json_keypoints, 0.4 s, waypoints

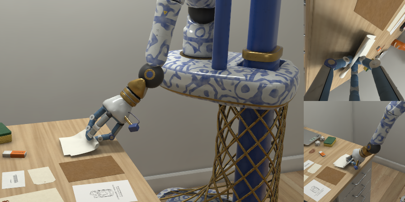R 182 568 786, 55 45 -71, 55 44 71, 0, tips 0 -11 146, 5 3 144, -6 4 144. Camera -562 1726 1362, 41 -86 -32, -90 -44 2
{"arm": {"points": [116.5, 514.9, 870.8, 176.8, 563.8, 778.7, 187.9, 572.8, 793.0], "thumb": [0.0, -11.4, 145.8], "index": [5.3, 3.2, 144.1], "middle": [-5.7, 3.6, 144.0]}}

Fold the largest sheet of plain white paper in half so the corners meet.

{"arm": {"points": [133.3, 528.6, 887.2, 171.2, 558.6, 775.9, 195.5, 578.1, 795.5], "thumb": [0.0, -18.2, 146.7], "index": [15.7, 8.8, 146.4], "middle": [-15.9, 9.0, 146.5]}}
